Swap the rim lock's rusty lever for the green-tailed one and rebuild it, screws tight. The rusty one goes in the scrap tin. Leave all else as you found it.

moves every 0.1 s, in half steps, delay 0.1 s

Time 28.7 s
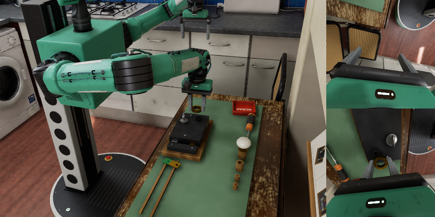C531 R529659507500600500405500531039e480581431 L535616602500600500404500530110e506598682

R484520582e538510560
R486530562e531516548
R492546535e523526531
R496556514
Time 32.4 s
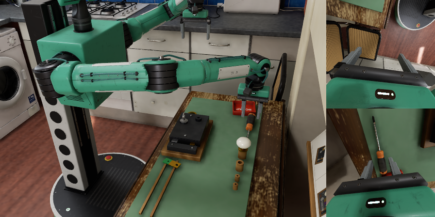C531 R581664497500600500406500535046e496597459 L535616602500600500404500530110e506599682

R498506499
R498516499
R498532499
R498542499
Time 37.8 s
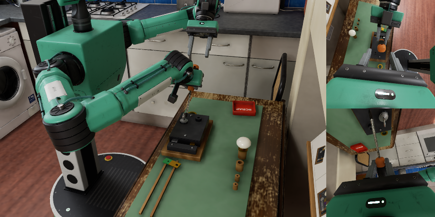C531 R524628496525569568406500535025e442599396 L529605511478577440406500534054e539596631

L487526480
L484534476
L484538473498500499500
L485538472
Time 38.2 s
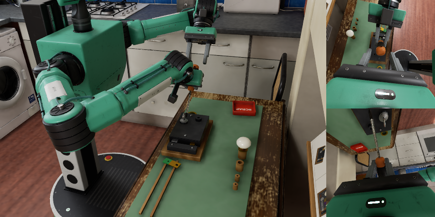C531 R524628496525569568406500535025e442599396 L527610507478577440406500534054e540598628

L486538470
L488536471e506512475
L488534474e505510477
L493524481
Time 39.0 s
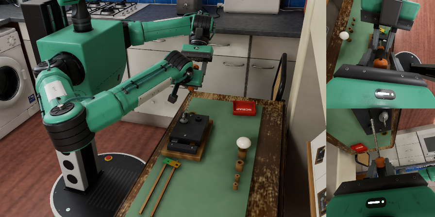C531 R524628496525569568406500535025e442599396 L523623498478577439406500534054e542603621

L499498502500500500460
L499498502500500500460
L499498502500500500460
L497498501500500500468
hold
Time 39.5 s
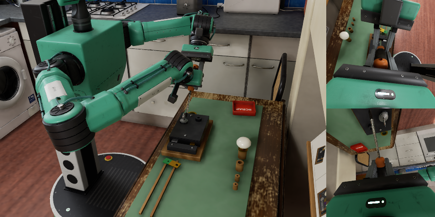C531 R524628496525568568406500534025e442599396 L523623497478577440406500534031e542603621

hold
hold
hold
R499500502500500500525
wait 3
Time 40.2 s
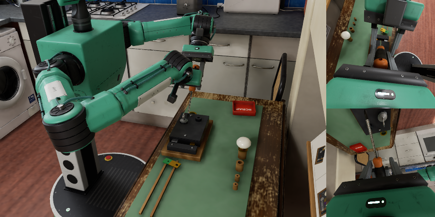C531 R524628496525568569406500535050e442599396 L523623497478577440406500534031e542603621

hold
R498498503
hold
hold
hold
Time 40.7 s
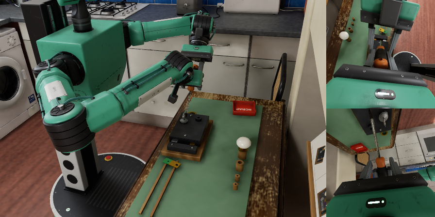C531 R524628496525568568406500534050e442599396 L523623497478577440406500534031e542603621

R495490492
R491478480
R483468459496500500500
R475464442492500502500
R470474424485500505500e453482484 L499498502498504499500
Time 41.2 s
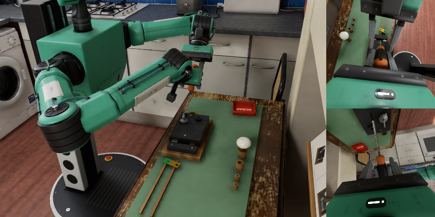C531 R522624491525569568406500534050e438598394 L523623497478577440406500534031e542603621

R466492412476500508500e452478486 L504500500497510498500
R464506404470500510500e457484489 L515506498493528496500
R463512401468498510500e463492491 L526510493488548493500
R463516398466498512500e465492492 L534514484484568488500
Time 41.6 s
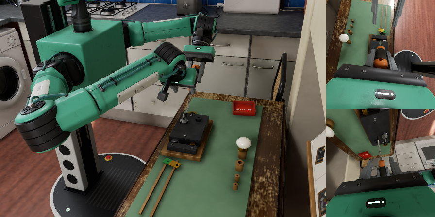C531 R514622470520582554406501534050e425594391 L525624497471575441412504548031e543608619

R463516398465500514500e470488495 L534514476482580484500
R463514398465500514500e470490495 L528510468482584479500
R463512398465498511500e472492496 L521504463483584475500
R463512398465498511500e470494495 L508496460484584469500
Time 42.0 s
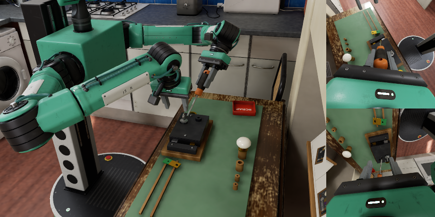C531 R507625451513593536406500533050e419593390 L532626492450573453447518583031e544614606

R462512400465500511500 L498492458485582464500
R462510403466500512500 L488490459487582461500
R467510410469498511500 L480488461488582459500e477450398
R477506436476498508500 L469486464490578456500
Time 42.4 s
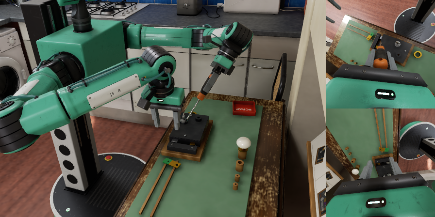C531 R499628429505599513405500533050e412593389 L532626483447582477511533594031e541609582

R485502460482500505500 L458486469491576451500
R492500483 L449488475493574448500e474432448
L444492481494572449500e475426465
L445502489495562452500e479444473
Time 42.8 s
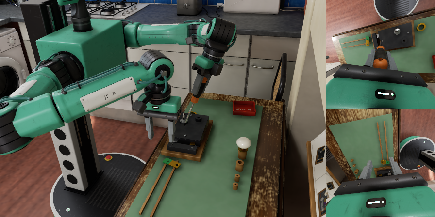C531 R496629419500600500405500532050e410593388 L523624475475597498574521564031e535592566

L454512494497548460500e486472481
L471516501499528476500e493490489
L486516500499512490500
L494510501499504497500
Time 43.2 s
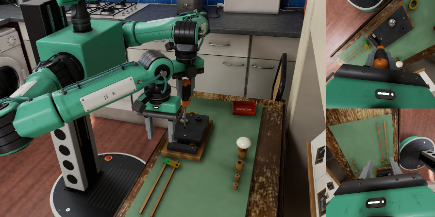C531 R496629419500600500405500532050e410593388 L514626474499600500593501538031e533588564

hold
hold
hold
hold
hold
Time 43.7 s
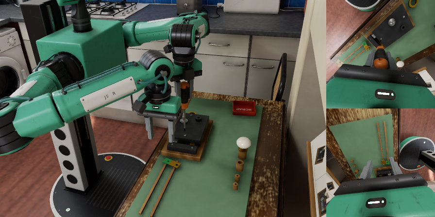C531 R496629419500600500405500532050e410593388 L514627473500600500593500537031e533589563

L500496504
R500496504
hold
hold
hold
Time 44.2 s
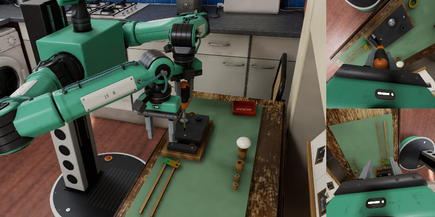C531 R496629419500600500405500532050e410593388 L514627474500600500593500537031e533589564

L499500502
L501502503
L502504504
L501506506
L500508504
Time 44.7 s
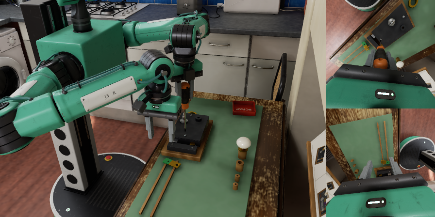C531 R496629419500600500405500532050e410593388 L515628474500600500593500537031e533589564

L498508503
L499508502
L499508502
L499508502
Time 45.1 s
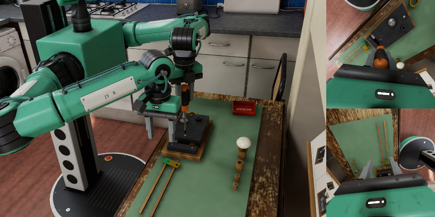C531 R496629419500600500405500532050e410593388 L515631474500600500593500537031e534591564

L499508502
L500508504
L500508504
L499508502
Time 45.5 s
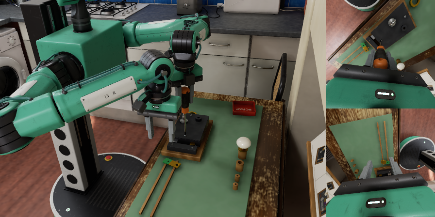C531 R496629419500600500405500532050e410593388 L515633474500600500593500537031e534592564

L499498502
hold
hold
hold
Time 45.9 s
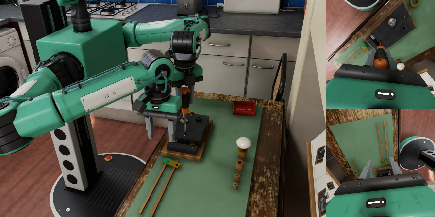C531 R496629419500600500405500532050e410593388 L515633474500600500593500537031e534592564

hold
hold
L499502502498496499500
L499508502498486499500
L499510502500446500500
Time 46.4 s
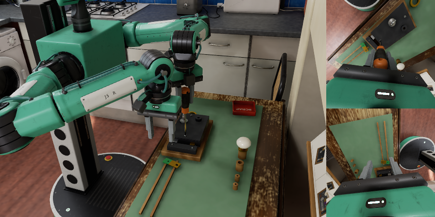C531 R496629419500600500405500532050e410593388 L515633474500600500592500539031e534592564

L499512502500406500500e500500500
L498512499500386500500e498496499
L500512500499380502500e499494502
L500510500499378502500e499494502
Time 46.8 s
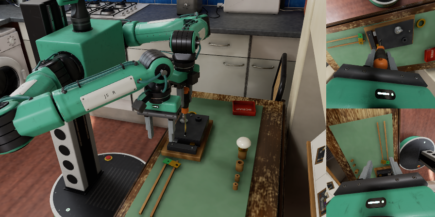C531 R496629419500600500405500532050e410593388 L515633474500600501548499588031e533590564

L499510502497378501500e501494503
L497510501498380499500e498492499
L500510500500388500500e498494499
L500510500499428502500
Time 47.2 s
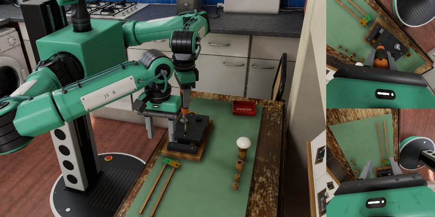C531 R496629419500600500405500532050e410593388 L515633474500600500473500596031e533587565

hold
hold
hold
L499498502
L499488502498508499500
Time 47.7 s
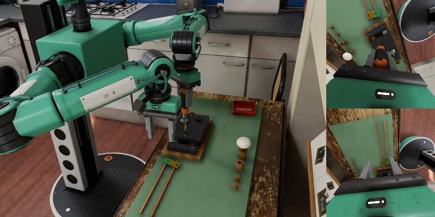C531 R496629419500600500405500532050e410593388 L515633474500600501444500583031e533587565

L499486502498548499500
L498488503498594499500e500510496
L498496503500616500500e500512496
L498498503500620500500
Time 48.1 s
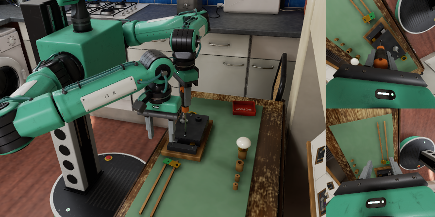C531 R496629419500600500405500532050e410593388 L515631473500600500476500597031e533587565

L498498503500622500500
L498498503498620499500e502514497
L498498503498620499500
L500498504499612497500
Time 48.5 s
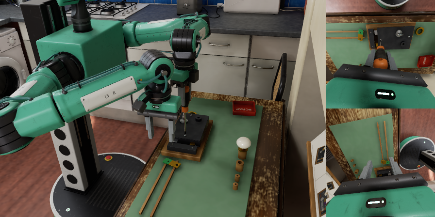C531 R496629419500600500405500532050e410593388 L515631474500600500561500580031e534591564

L501506503501568498500
L499510502500514500500
L499510502499450502500e500498500
L499506502500404500500e499492502
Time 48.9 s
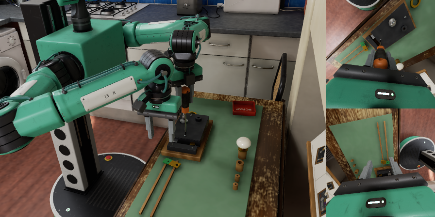C531 R496629419500600500405500532050e410592388 L515633474500600500589500545031e534592564

L497504501500384500500
L497504501500378500500e497490498
L499504502499378502500
L499504502499378502500
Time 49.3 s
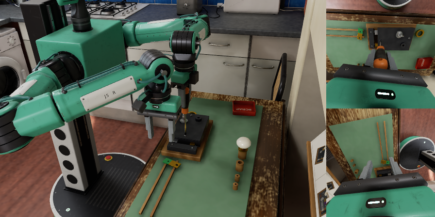C531 R496629419500600500405500532050e410593388 L515633474500600500526500597031e533590564

L500504500499378502500e499492502
L500504500500376500500
L500504500498378499500e497486501
L499504502498380499500
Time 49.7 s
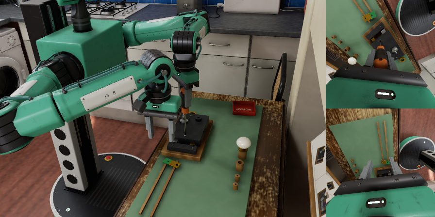C531 R496629419500600500405500532050e410593388 L515633474500600501450499587031e533588564

L500502500497378501500e498486503
L502502501497378501500
L502502501497380501500e496482502
L499502502498378499500
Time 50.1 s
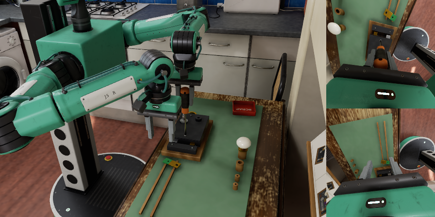C531 R496629419500600500405500532050e410593388 L515633474500600501401500516031e532584565

L499502502498376499500
L499502502498378499500e494480501
L501502503497378501500
L501502503497378501500e493478503
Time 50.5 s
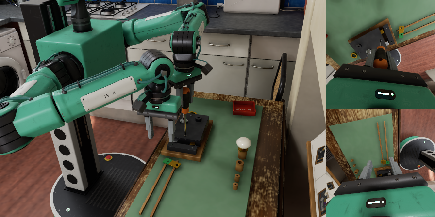C531 R496629419500600500405500532050e410593388 L515633474500600501425501433031e531579565

L499502502497378501500
L499502502498378499500e489474498
L499502502498378499500
L499502502498386499500e488474500
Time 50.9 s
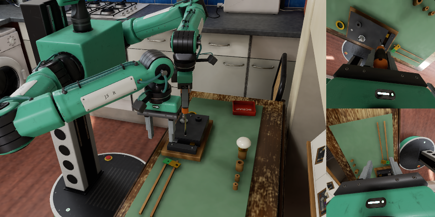C531 R496629419500600500405500532050e410593388 L515633474500600500505500400031e529574566

L499502502498426499500
hold
hold
hold
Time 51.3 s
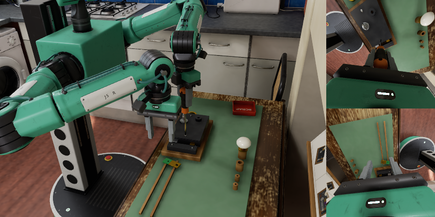C531 R496629419500600500405500532050e410593388 L515633474500600501556500417031e528570566

L499494502
L498488503498508499500
L500486504498550499500
L500492504500594500500e511524498
L501498503500616500500e510528495
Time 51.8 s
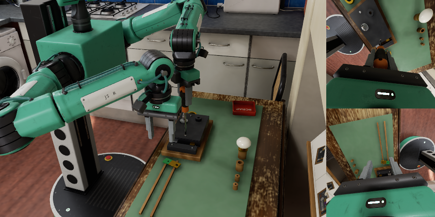C531 R496629419500600500405500532050e410593388 L515631474501600500543500410031e528570567

L500498500500620500500
L499498502501622498500
L497498501501622498500e507528493
L497498501500622500500
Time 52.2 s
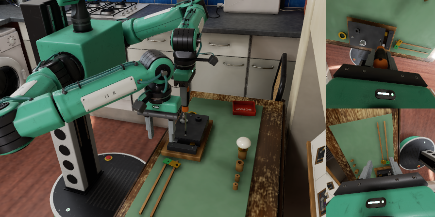C531 R496629419500600500405500532050e410593388 L515631474500600500459500409031e531577566

L499498502500622500500e506524494
L499500502500622500500
L499498502499622497500e503520495
L498498503499622497500
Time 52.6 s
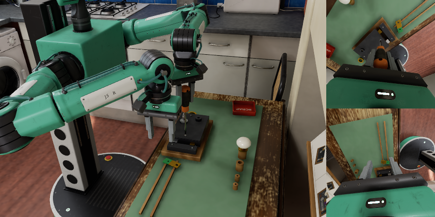C531 R496629419500600500405500532050e410593388 L515631473500600500401500487031e532583565

L498498503501620498500e503520495
L498498503500622500500
L496498502500622500500e502518494
L498500503500620500500
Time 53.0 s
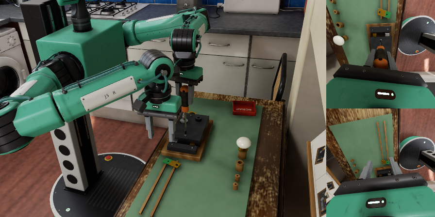C531 R496629419500600500405500532050e410593388 L515631474500600500428500569031e533587565

L499498502499622497500e500512493
L499496502498622499500
L498498503500622500500
L498500503501622498500e500514496
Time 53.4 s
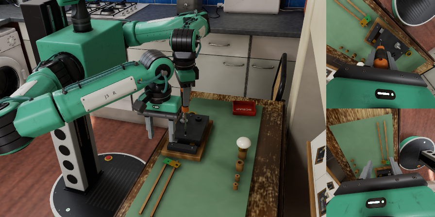C531 R496629419500600500405500532050e410593388 L515631473500600500497500600031e533589564

L498498503499622497500
L498496503498622499500
L500498504500612500500e500512496
L500506504500568500500
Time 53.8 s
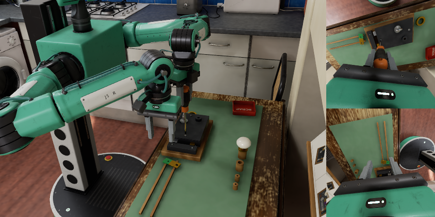C531 R496629419500600500405500532050e410593388 L515631474500600500577500564031e534592564

L499510502500514500500
L499508502500450500500
L499506502500404500500
L499506502500382500500e499490502
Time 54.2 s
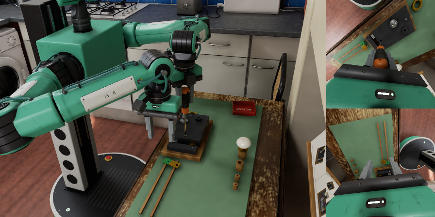C531 R496629419500600500405500532050e410593388 L515633474500600500580500560031e534593564

L499506502499378502500
L499506502499376502500
L497506501500378500500e498494499
L498504499500378500500
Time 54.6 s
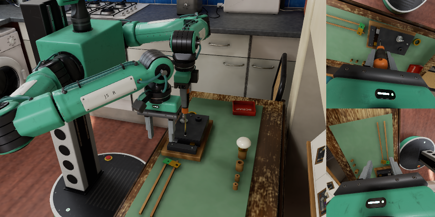C531 R496629419500600500405500532050e410593388 L515633474500600500515500599031e534591564

L500504500499378502500e497488501
L499504502499378502500
L499504502497378501500
L499504502497378501500e499488502
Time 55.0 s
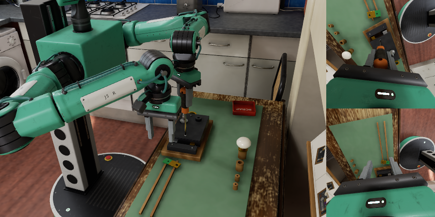C531 R496629419500600500405500532050e410593388 L515633474500600500425500566031e533587565

L501504503499376502500
L499504502499378502500e497486501
L499504502499378502500
L499504502499378502500e496482502
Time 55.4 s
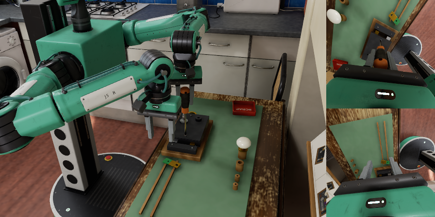C531 R496629419500600500405500532050e410593388 L515633474500600500401500483031e532583565

L501504503499378502500
L499504502498378499500
L498504503500376500500e493480500
L498504503499376502500
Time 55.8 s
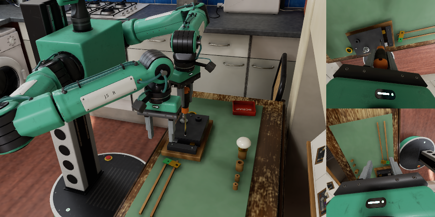C531 R496629419500600500405500532050e410593388 L515633474500600500451500413031e531578566

L500504504497378501500e492474502
L498504503500378500500
L499504502500386500500
L499504502500428500500
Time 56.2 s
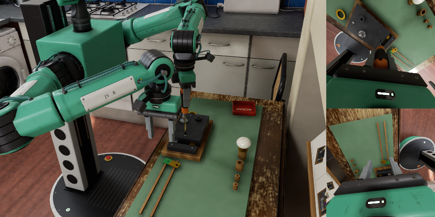C531 R496629419500600500405500532050e410593388 L515633474500600500537500407031e529573566

hold
hold
L498504503500498500500
hold
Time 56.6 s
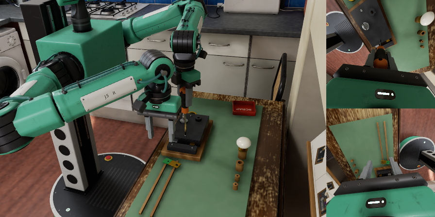C531 R496629419500600500405500532050e410593388 L515633474500600500555500417031e529572567

hold
L501496503
L501488503500508500500
L501486503500550500500e501506498
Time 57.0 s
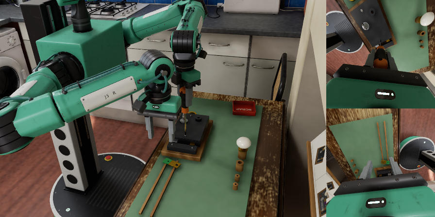C531 R496629419500600500405500532050e410593388 L515632474500600500555500417031e529572567

L498492503498594499500e507516497
L498498503498616499500e510528495
L499498502501620498500
L500500500501622498500e507532493
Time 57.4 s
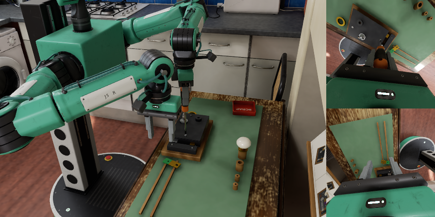C531 R496629419500600500405500532050e410592388 L515631474500600500491500400031e530575567

L500498500500622500500
L499498502500622500500e505522496
L498498503501622498500
L498498503499620497500
